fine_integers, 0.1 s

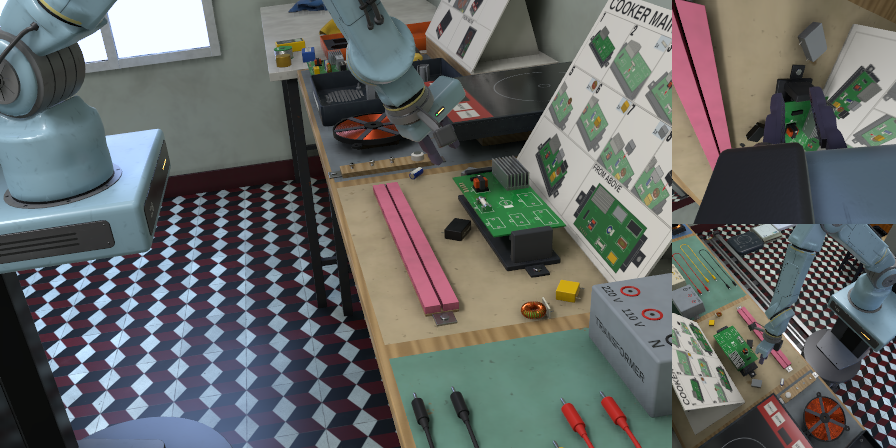R 610 -34 77, 42 19 -89, 80 38 46, 26. Camera 383 -993 469, 6 89 -45, 99 -12 -10
61028,-3373,7713,15134,23856,5801,2589

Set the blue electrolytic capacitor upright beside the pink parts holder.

60089,-616,6828,19361,21714,7118,2589
